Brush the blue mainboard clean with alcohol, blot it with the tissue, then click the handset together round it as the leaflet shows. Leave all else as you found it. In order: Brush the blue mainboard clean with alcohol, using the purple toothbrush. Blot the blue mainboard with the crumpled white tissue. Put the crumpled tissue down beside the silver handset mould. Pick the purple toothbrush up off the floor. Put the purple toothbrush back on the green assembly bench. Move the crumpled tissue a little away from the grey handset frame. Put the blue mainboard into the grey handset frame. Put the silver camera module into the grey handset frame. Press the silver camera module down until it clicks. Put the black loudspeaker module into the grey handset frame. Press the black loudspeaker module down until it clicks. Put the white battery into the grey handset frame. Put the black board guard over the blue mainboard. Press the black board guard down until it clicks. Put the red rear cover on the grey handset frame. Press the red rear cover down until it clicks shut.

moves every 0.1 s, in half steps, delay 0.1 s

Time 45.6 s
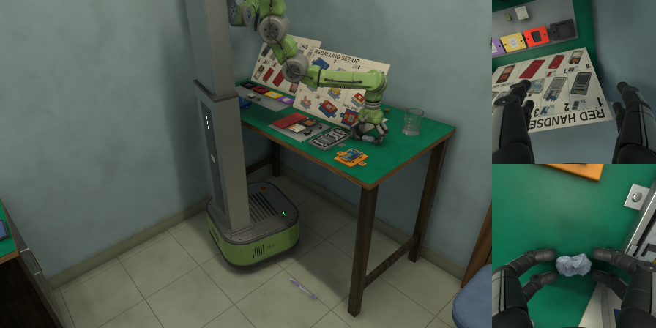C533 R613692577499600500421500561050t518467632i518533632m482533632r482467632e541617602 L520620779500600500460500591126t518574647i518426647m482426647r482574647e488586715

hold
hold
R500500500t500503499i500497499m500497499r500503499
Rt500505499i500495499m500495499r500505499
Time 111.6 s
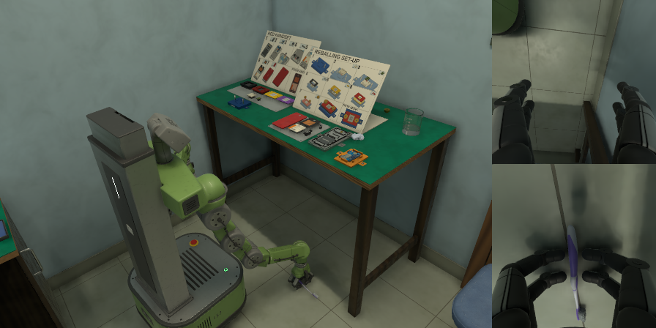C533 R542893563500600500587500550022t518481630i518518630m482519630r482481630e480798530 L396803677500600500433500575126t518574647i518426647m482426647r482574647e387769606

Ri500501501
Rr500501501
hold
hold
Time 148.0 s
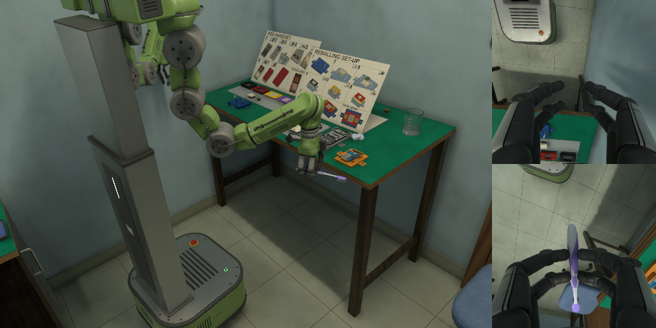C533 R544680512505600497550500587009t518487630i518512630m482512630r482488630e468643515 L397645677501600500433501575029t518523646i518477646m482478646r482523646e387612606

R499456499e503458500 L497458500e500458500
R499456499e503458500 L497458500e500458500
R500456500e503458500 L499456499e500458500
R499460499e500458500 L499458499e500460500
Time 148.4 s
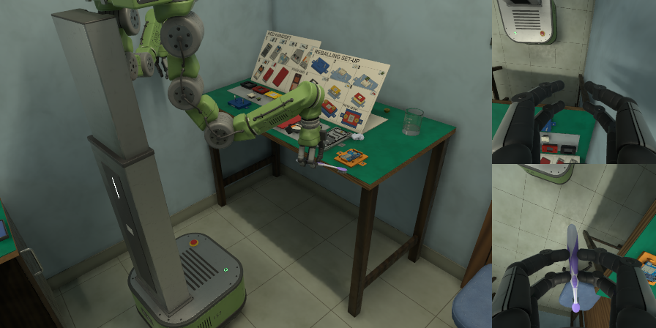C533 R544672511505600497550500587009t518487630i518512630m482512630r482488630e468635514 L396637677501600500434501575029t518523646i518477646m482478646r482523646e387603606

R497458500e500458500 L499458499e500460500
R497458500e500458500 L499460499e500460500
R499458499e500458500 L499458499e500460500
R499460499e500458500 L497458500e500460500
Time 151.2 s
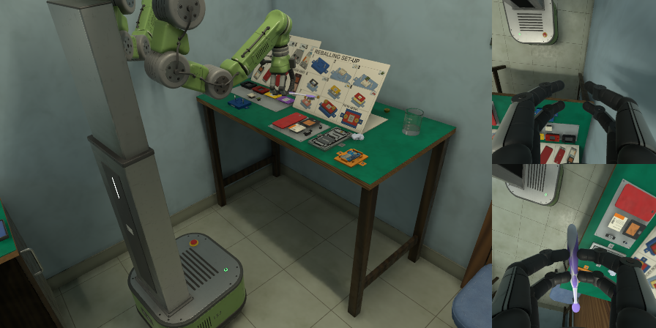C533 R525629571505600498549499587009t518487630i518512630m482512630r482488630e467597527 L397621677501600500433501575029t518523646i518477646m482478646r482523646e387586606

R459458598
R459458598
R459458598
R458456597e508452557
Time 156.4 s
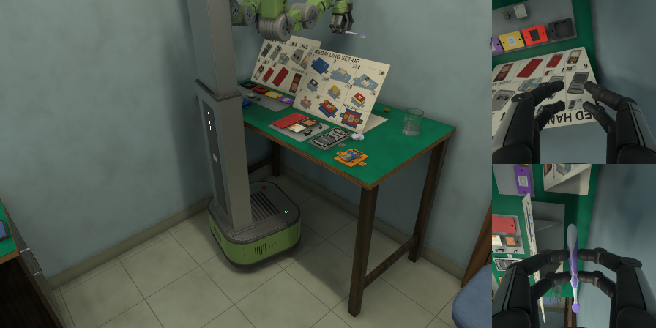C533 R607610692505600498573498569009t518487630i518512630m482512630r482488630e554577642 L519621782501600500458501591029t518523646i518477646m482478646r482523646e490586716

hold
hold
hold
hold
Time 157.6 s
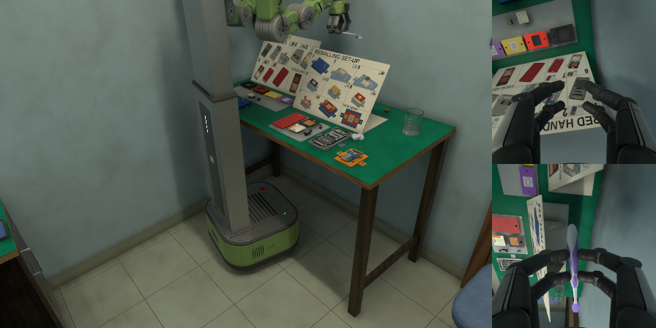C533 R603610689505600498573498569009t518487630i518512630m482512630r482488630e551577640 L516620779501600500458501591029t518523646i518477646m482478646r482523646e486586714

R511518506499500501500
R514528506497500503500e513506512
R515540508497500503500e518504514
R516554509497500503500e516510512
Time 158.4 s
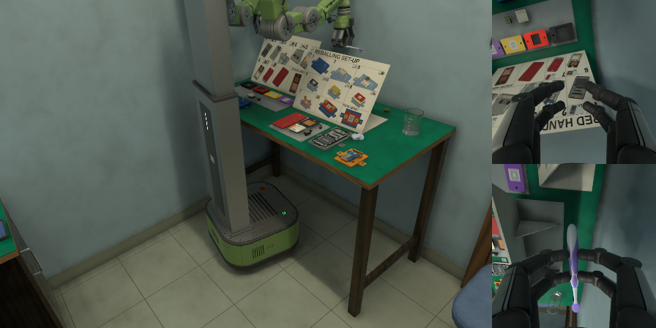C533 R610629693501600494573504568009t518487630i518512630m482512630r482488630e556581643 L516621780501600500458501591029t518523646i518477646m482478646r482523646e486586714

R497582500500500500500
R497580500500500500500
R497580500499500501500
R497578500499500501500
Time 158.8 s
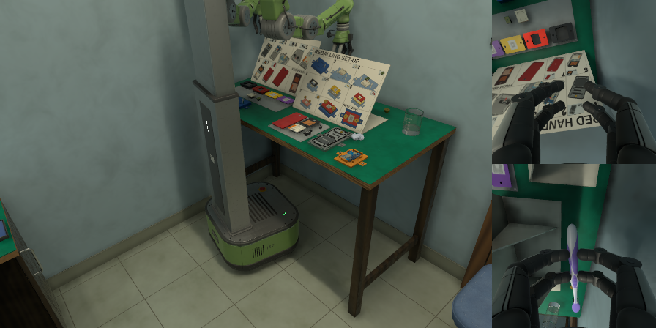C533 R609647694500600492573505568009t518487630i518512630m482512630r482488630e555589644 L516621780501600500458501591029t518523646i518477646m482478646r482523646e486586714

R499574501499500501500
R499570501499500501500
R499566501499500501500
R499562501499500501500
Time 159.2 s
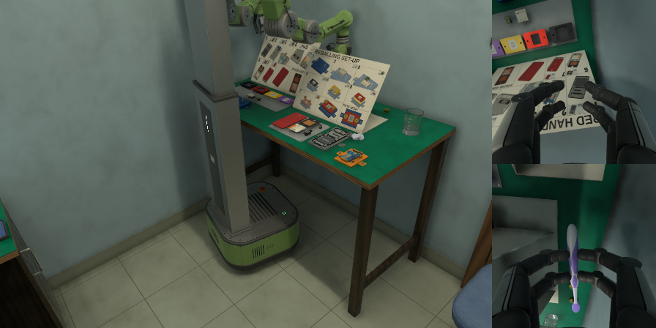C533 R609661695499599490573508568009t518487630i518512630m482512630r482488630e556594645 L517621780501600500458501591029t518523646i518477646m482478646r482523646e486586714

R499558501499502501500
R500552500499502501500
R500546500499500501500
R500540500497500500500
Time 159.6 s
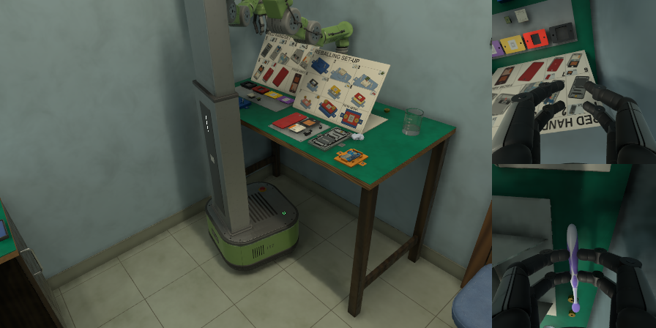C533 R609674695497599488573510567009t518487630i518512630m482512630r482488630e559595648 L516621780501600500458501591029t518523646i518477646m482478646r482523646e486586714

R500538500
R499528501500500500500
R500516500
R499506499
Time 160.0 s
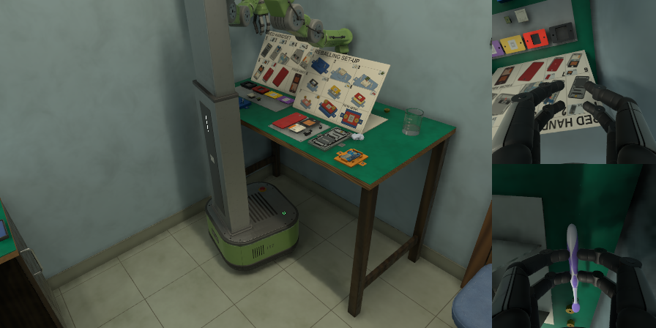C533 R610682696496599486573512567009t518487630i518512630m482512630r482488630e561594651 L516621780501600500458501591029t518523646i518477646m482478646r482523646e486586714

R499502496
hold
L499498496
hold
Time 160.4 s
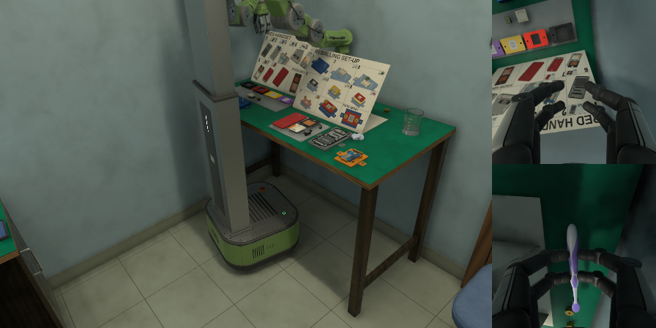C533 R610683696497599486573512567009t518487630i518512630m482512630r482488630e562594652 L516621780501600500458501591029t518523646i518477646m482478646r482523646e486586714

hold
hold
R498498494
hold
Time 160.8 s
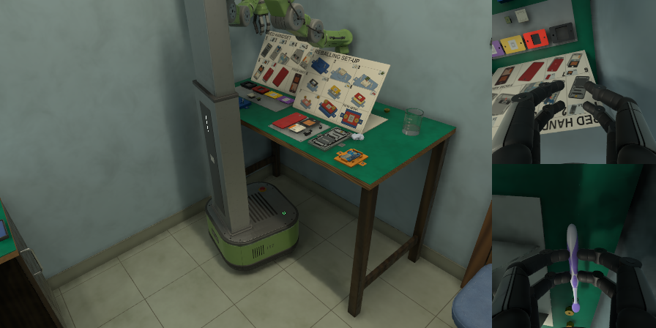C533 R610683696497599486573512567009t518487630i518512630m482512630r482488630e562594652 L516621780501600500458501591029t518523646i518477646m482478646r482523646e486586714

hold
hold
R494502502
R490504509
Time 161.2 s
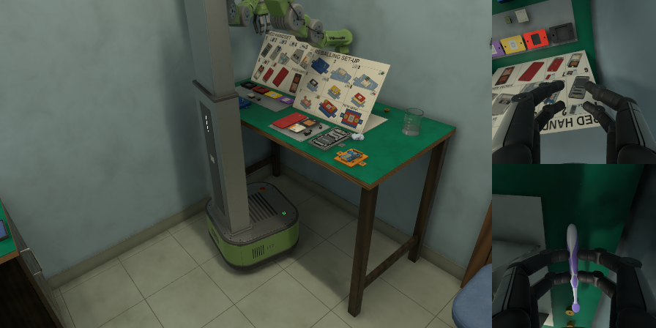C533 R610683696497599486573512567009t518487630i518512630m482512630r482488630e561594651 L516621780501600500458501591029t518523646i518477646m482478646r482523646e486586714

R488508516499502501500
R486510518
R488512513
R493516507
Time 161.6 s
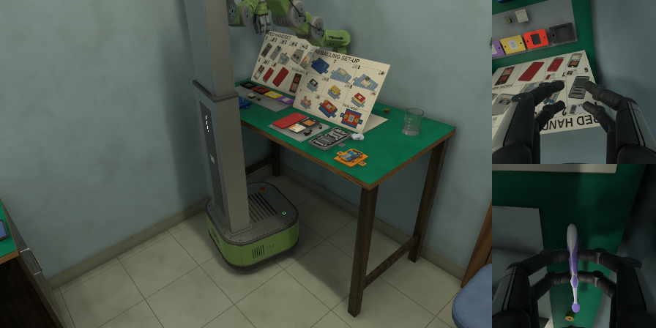C533 R607685699496599485574513566009t518487630i518512630m482512630r482488630e562592655 L516621780501600500458501591029t518523646i518477646m482478646r482523646e486586714

R496514501
R496512498
R497506497
hold
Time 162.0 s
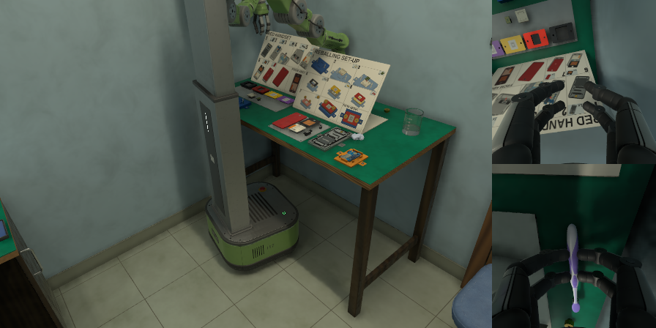C533 R606688700496599486574513566009t518487630i518512630m482512630r482488630e564591657 L516621780501600500458501591029t518523646i518477646m482478646r482523646e486586714

hold
hold
R499504496
R500510497
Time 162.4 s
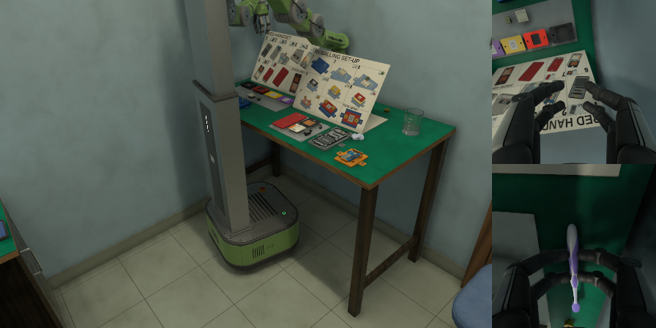C533 R606688700496599486574513566009t518487630i518512630m482512630r482488630e564591657 L516621780501600500458501591029t518523646i518477646m482478646r482523646e486586714

R500512497e523458525
R498508494e524452527
Re515470516
hold
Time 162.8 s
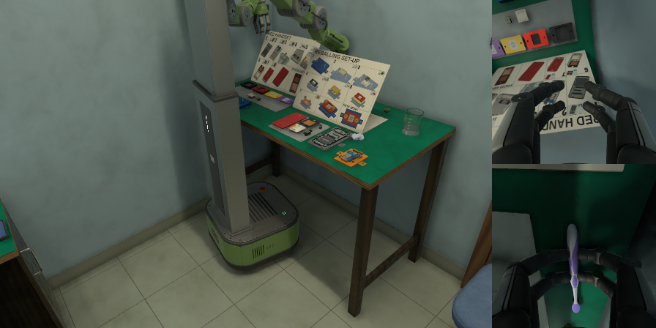C533 R606691700496599486574513566009t518487630i518512630m482512630r482488630e568584662 L517621780501600499458501591029t518523646i518477646m482478646r482523646e486586714

R496498496
hold
hold
hold
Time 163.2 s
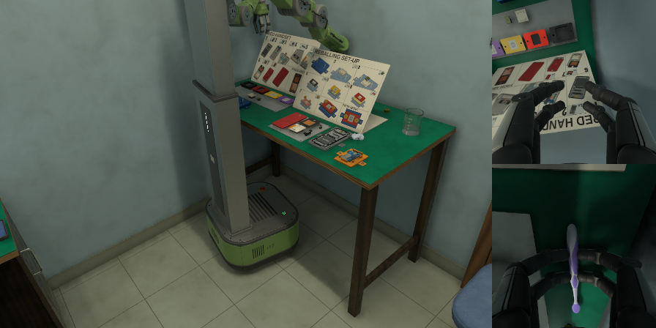C533 R606691700496599486574513566009t518487630i518512630m482512630r482488629e568582662 L516621779501600500458501591029t518523646i518477646m482478646r482523646e486586714

hold
Rt500502500i500494496m500497500r500505497
Rt500499500i500499500m500499500r500501500
Ri500501500m500501500r500499500
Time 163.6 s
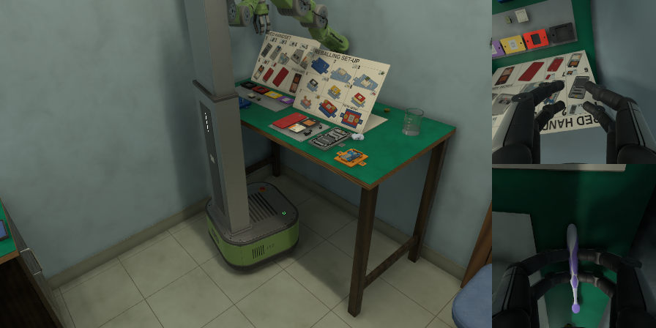C533 R606691700496599486574513566009t518487630i518512630m482512630r482488630e568582662 L516621780501600500458501591029t518523646i518477646m482478646r482523646e486586714

Rt500498500i500502500m500502500r500498500
Rt500498500i500503500m500503500r500497500
Rt500497500i500504500m500503500r500497500
Rt500493500i500508500m500508500r500493500
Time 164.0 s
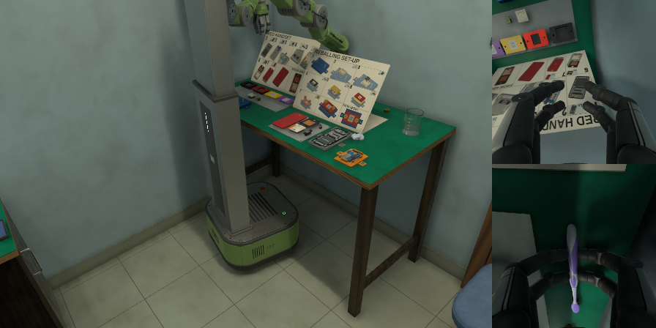C533 R606691700496599486574513566013t518485631i518514630m482514630r482485630e568582662 L516621780501600500458501591029t518523646i518477646m482478646r482523646e486586714

hold
Ri500506500m500506500r500495500
Rr500497501
hold
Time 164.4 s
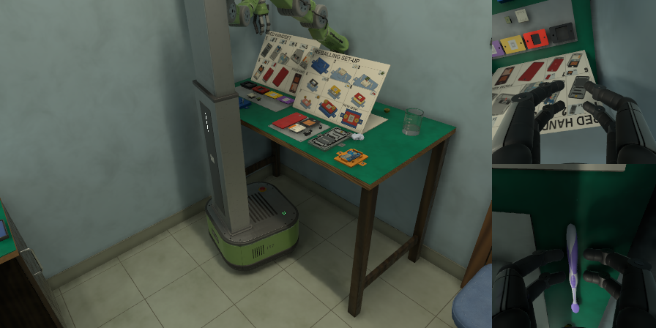C533 R606691700496599486574513566026t518479631i518521630m482521630r482480630e568582662 L516621780501600500458501591029t518523646i518477646m482478646r482523646e486586714

hold
hold
hold
R499498499
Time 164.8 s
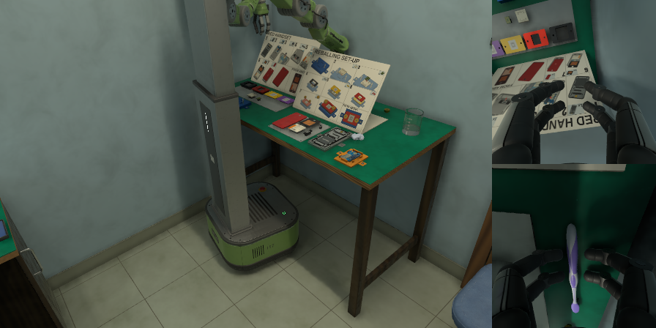C533 R606691700496599486574513566028t518478631i518522630m482522630r482478631e568582662 L516621780501600500458501591029t518523646i518477646m482478646r482523646e486586714

Re489526488
R500494497e484536482
R499490496e481538479
R499482496500498500500e481534479
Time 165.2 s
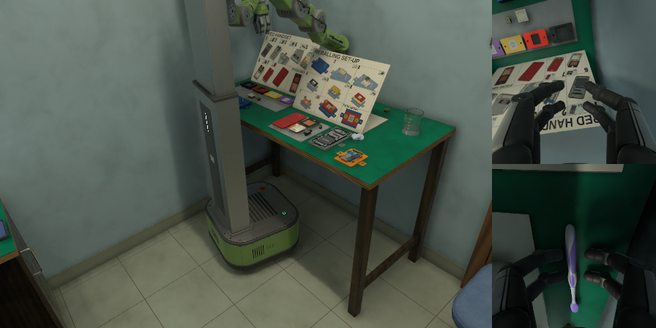C533 R607691700496599486574513566028t518478631i518522630m482522630r482478631e566587660 L516621780501600500458501591029t518523646i518477646m482478646r482523646e486586714

R496476496e481534479
R496470496500500500500e483530481
R497470497e487522485
R499474496e492512491
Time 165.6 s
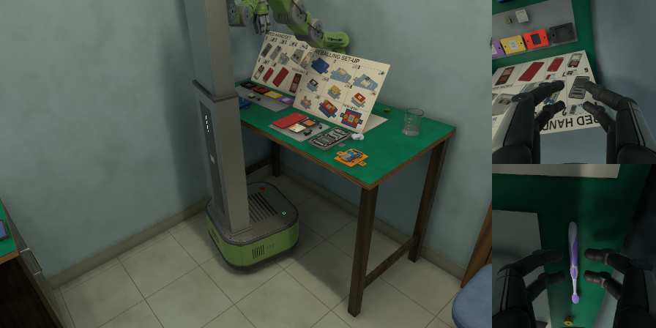C533 R606687700496599486573513567028t518478631i518522630m482522630r482478631e562595655 L516621780501600500458501591029t518523646i518477646m482478646r482523646e486586714

R499480496e496506496
R499488496e499500499
Re501498501
hold
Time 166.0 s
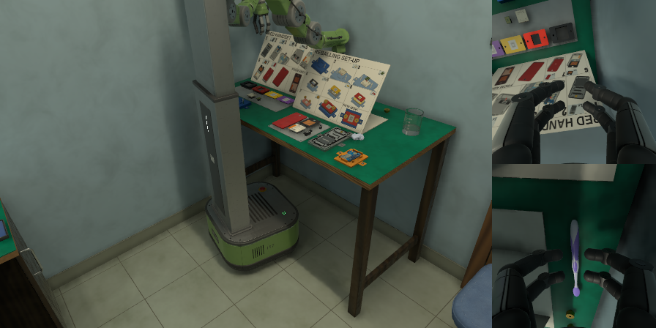C533 R606683700496599486574513567028t518478631i518522630m482522630r482478631e560597653 L516621780501600500458501591029t518523646i518477646m482478646r482523646e486586714

hold
R499490496t500495500i500505500m500505500r500495500
R499478493501500499500t500493500i500507500m500507500r500493500
R499460490503500497500
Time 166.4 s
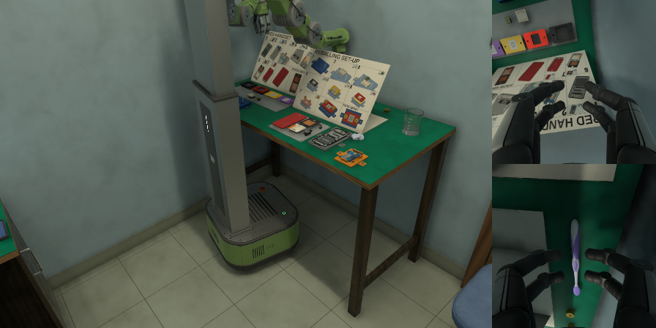C533 R606682700496599486573513567032t518476631i518524630m482524631r482476631e560597653 L517621780501600500458501591029t518523646i518477646m482478646r482523646e486586714

R501446486504498499500
R502432485506498498500e486520475
R504422483506498498500e489516478
R505412482504498499500e494506481
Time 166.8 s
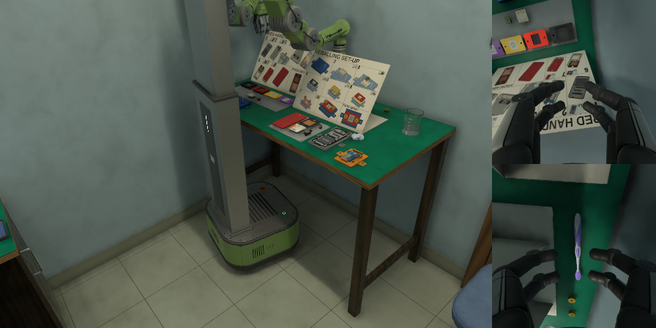C533 R607670697498599489573508568042t518471631i518529630m482529631r482472631e556602648 L516621779501600499458501591029t518523646i518477646m482478646r482523646e486586714

R510404481504494499500e499496487
R508398482503486497500e503492492
R505394482503474497500
R504390480501462499500
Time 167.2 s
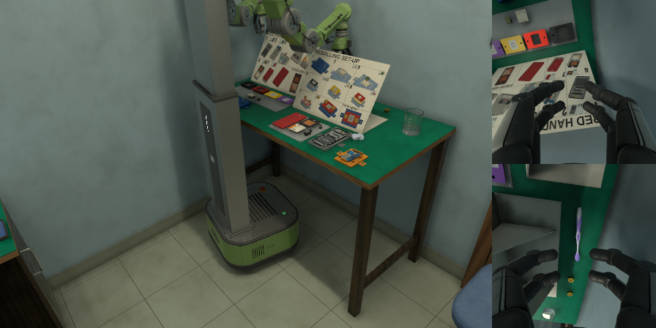C533 R609650694501600493568504573042t518471631i518529630m482529631r482471631e555603644 L516621780500600499458501591029t518523646i518477646m482478646r482523646e486586714

R505390479501454499500
R504392475501446499500
R503398470501440499500
R502408466501436499500
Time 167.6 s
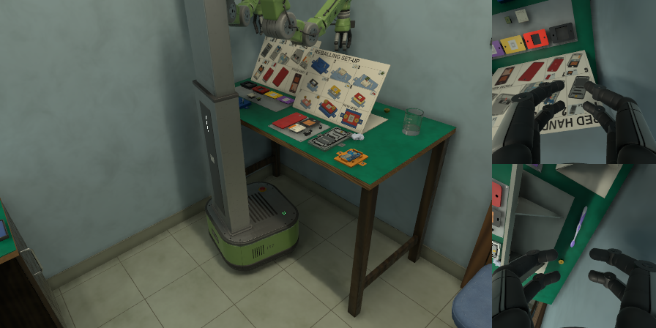C533 R610627690505600497539501592042t518471631i518529630m482529631r482471631e555595642 L516621780501600499458501591029t518523646i518477646m482478646r482523646e486586714

R502422463501438499500
R500444470500452500500
R501462480499468499500
R501482489499484499500
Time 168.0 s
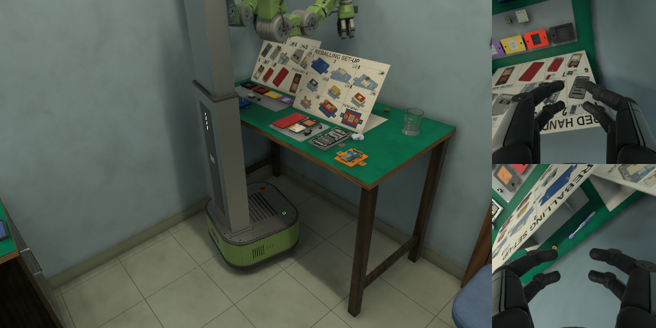C533 R610613684507600500501500600042t518471631i518529630m482529631r482471631e553583637 L516621779501600500458501591029t518523646i518477646m482478646r482523646e486586714

R499494496500494500500
R499500499
hold
B499499500
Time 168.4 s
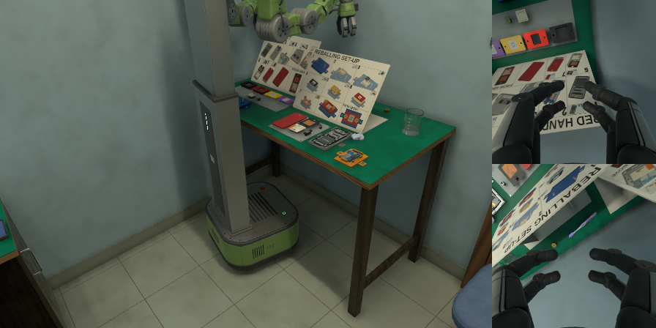C533 R610612683507600501496500600042t518471631i518529630m482529631r482471631e553581637 L517621780501600500458501591029t518523646i518477646m482478646r482523646e486586714

B496496501
B490491504
B484483507
B477476509
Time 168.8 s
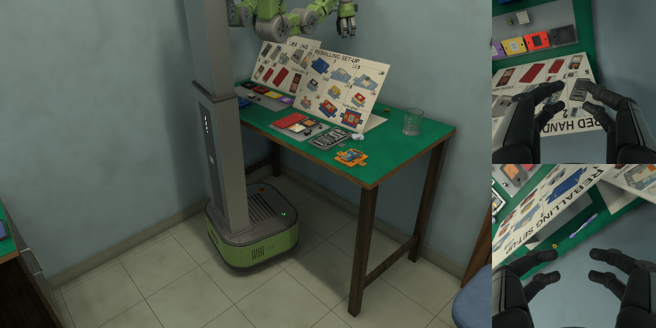C533 R609612682507600500495500600042t518471631i518529630m482529631r482471631e552581635 L515621777500600499458501591029t518523646i518477646m482478646r482523646e485586712

B471469511
B465463514
B461458516
B457454517
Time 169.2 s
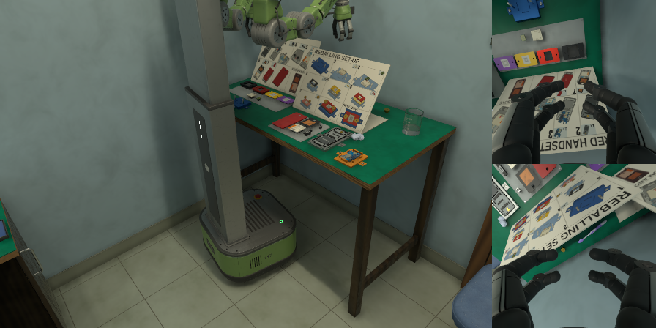C533 R602612668507600501492500600042t518471631i518529630m482529631r482471631e547581621 L504621760501600500455501589029t518523646i518477646m482478646r482523646e478585695

B455451518
B453449519
B452448520
B451447520
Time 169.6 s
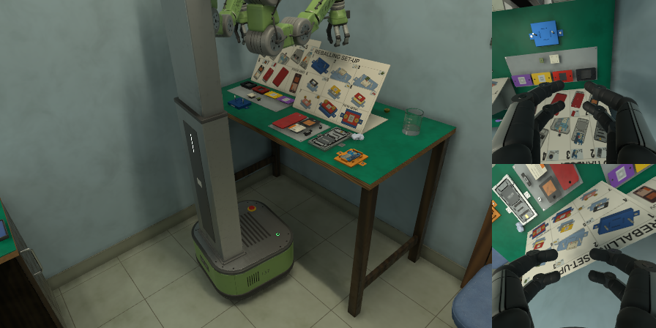C533 R592612647507600501487500599042t518471631i518529630m482529631r482471631e540581598 L489621734501600500450501587029t518523646i518477646m482478646r482523646e467586669

B452448519
B454451518
B457454517
B460457516
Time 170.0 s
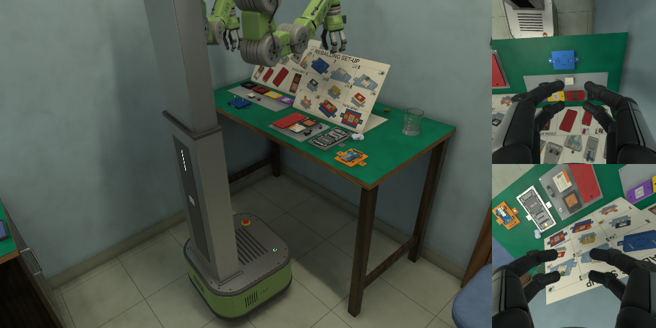C533 R583611625507600502481500598042t518471631i518529630m482529631r482471631e534581574 L476620706501600500445500584029t518523646i518477646m482478646r482523646e457586640

B465462514
B470469512
B476475510
B483481507
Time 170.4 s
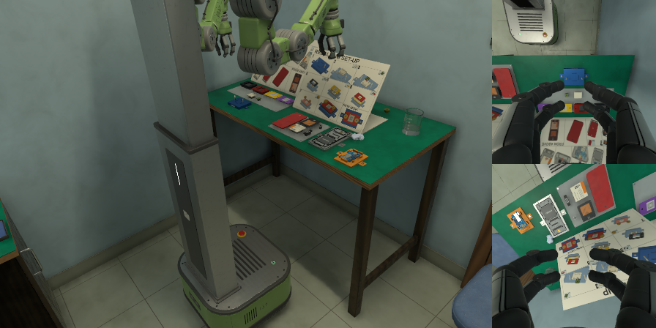C533 R578611610507600502478500597042t518471631i518529630m482529631r482471631e531581555 L468620687501600500442500582029t518523646i518477646m482478646r482523646e451586618

B490488504
hold
hold
hold
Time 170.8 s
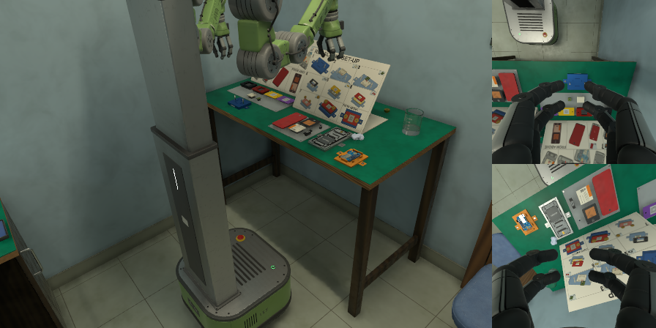C533 R576611604507600502476499597042t518471631i518529630m482529631r482471631e530581548 L465620680501600500441500581029t518523646i518477646m482478646r482523646e449586611

hold
hold
hold
hold
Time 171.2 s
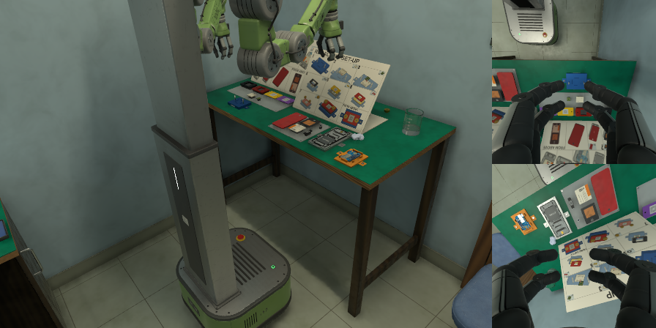C533 R577612606507600502476500597042t518471631i518529630m482529631r482471631e530581549 L465621682501600499441501581029t518523646i518477646m482478646r482523646e449586611

hold
hold
hold
R500502497t500501500i500499500m500499500r500501500
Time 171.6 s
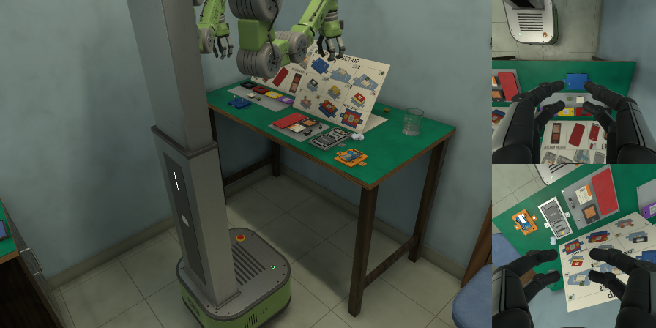C533 R576612605507600502476500597042t518471631i518529630m482529631r482471631e530581548 L465621681501600500441501581029t518523646i518477646m482478646r482523646e449586611

R505514490500502500500t500499500i500501500m500501500r500499500
R514532482501506501500e503518492
R529558469500512503500e505526482
R541584458500518503500m500501500r500499500
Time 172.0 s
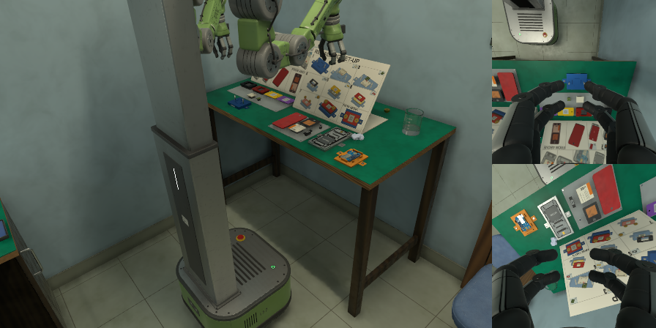C533 R578616604506600502479500598043t518471631i518529630m482529631r482471631e530583548 L465621681501600500441501581029t518523646i518477646m482478646r482523646e449586611

R548600455500522503500e510550475
R551604452500522503500
R550608450501522504500
R548608449501524504500
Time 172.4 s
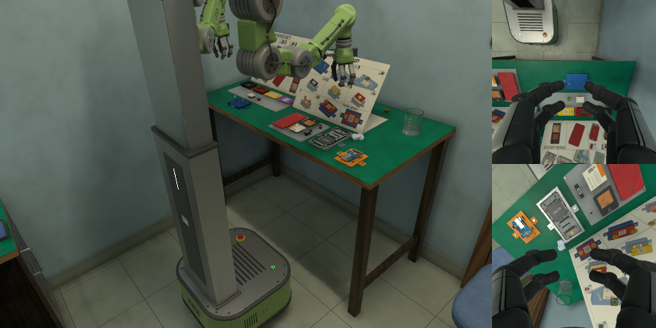C533 R589638594503600500494500600044t518470631i518530630m482530631r482470631e532592543 L465621681501600500441501581029t518523646i518477646m482478646r482523646e449586611

R547608447500522503500
R547606447500520500500
R545604452500516500500
R542596457500510500500
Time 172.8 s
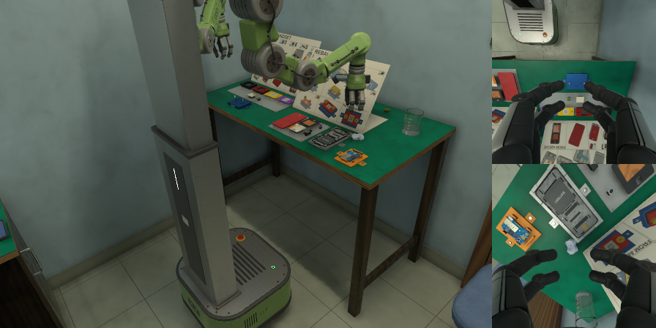C533 R599660584500600500510500600044t518470631i518530630m482530631r482470631e536601539 L465621681501600500441501581029t518523646i518477646m482478646r482523646e449586611

R530572468501504499500
R521546479501502499500
R509522489
hold
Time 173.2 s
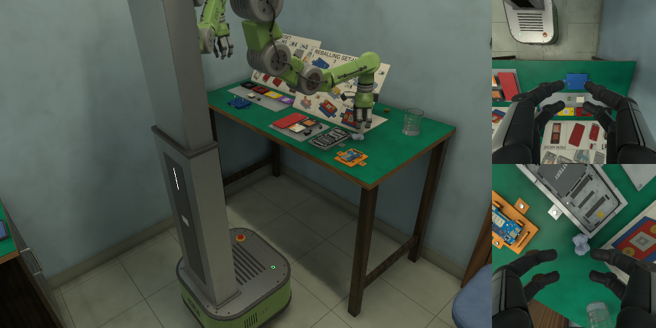C533 R605674578499600500513500599044t518470631i518530630m482530631r482470631e540604537 L465621681501600500441501581029t518523646i518477646m482478646r482523646e449586611

hold
hold
hold
hold
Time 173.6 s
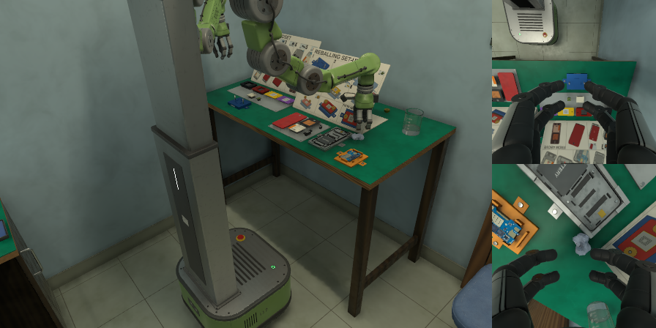C533 R605675578500600500513500599044t518470631i518530630m482530631r482470631e540604537 L465621681501600500441501581029t518523646i518477646m482478646r482523646e449586611

hold
R500500500
hold
R499498499
